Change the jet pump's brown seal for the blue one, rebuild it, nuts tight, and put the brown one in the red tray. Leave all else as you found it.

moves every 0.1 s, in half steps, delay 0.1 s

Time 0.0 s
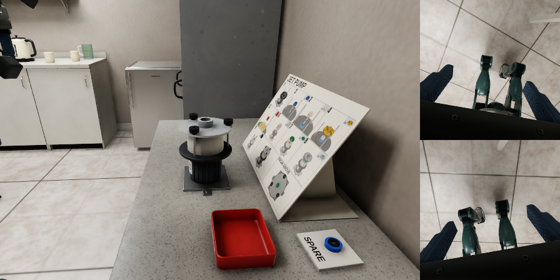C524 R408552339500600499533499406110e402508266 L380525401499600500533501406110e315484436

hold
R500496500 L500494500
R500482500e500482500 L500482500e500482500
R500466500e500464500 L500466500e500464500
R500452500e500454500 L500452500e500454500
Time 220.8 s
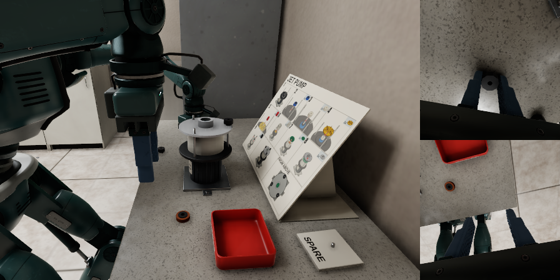C524 R476553335499600500508500400050e432508275 L485603460500600500427500432024e435524511

hold
L500462500500498500500
L501422499500490500500e492462506
L500398494500462500500e489450506
L498392490500436500500
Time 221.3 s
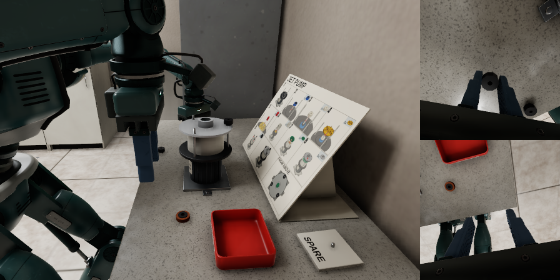C524 R476553335499600500508500400050e432508275 L485589460500600500435500424024e433518512

L501390484500424500500
L503390476500422500500
L502396464499420501500
L503402452499420501500e520448469
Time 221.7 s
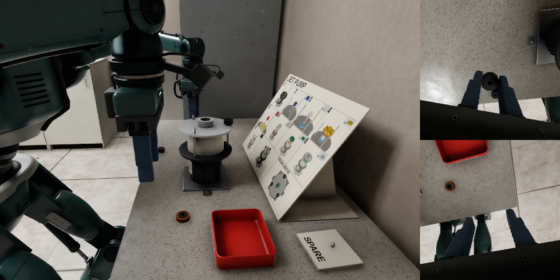C524 R476553335499600500508500400050e432508275 L485569456501600500480500402024e433511511

L503414433500422500500e529446456
L505430416500422500500e535448443
L506456403500420500500
L508476395500420500500
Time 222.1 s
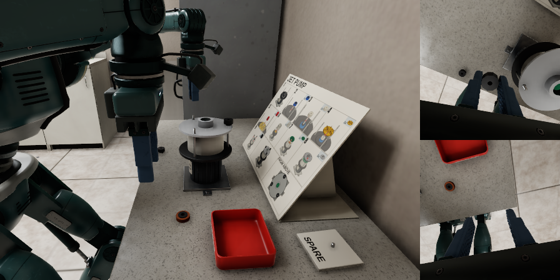C524 R476554334499600500508500400050e432508275 L486552441500600500537500407024e438500502

L507490391499420499500
L507498388499420499500e536476414
L507500388499420499500e533476406
L508500389499422499500e527480404
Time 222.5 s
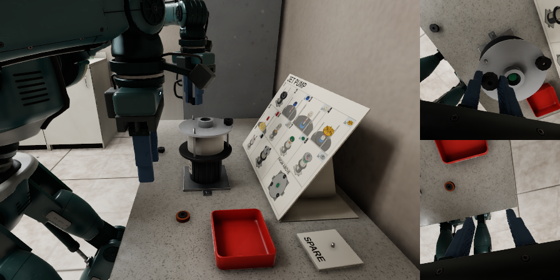C524 R476553335499600500508500400050e432508275 L488550414500600500586500450024e449493479

L506500401499430499500e519484410
L504500418499440499500
L503500452499464499500
L502500483
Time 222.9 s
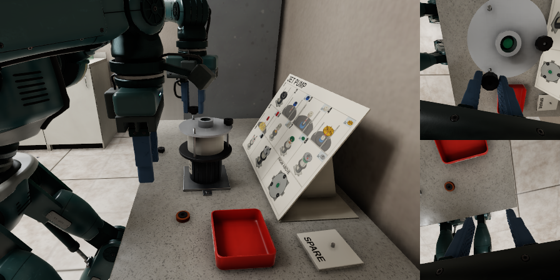C524 R476554334499600500508500400050e432508275 L488550398500600500599500488024e452491465

L500500500500498500500
hold
L500506500
L499530501500496500500
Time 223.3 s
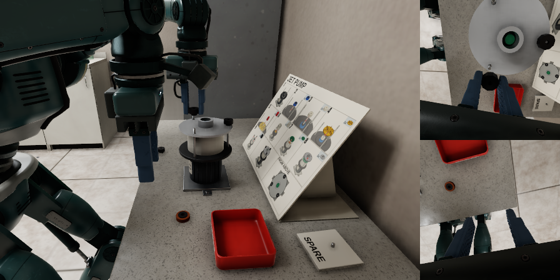C524 R476553335499600500508500400050e432508275 L488550397500600500600500490024e452490463

L500554503
L500546503500510500500
L500522500500528500500
L500508500500538500500
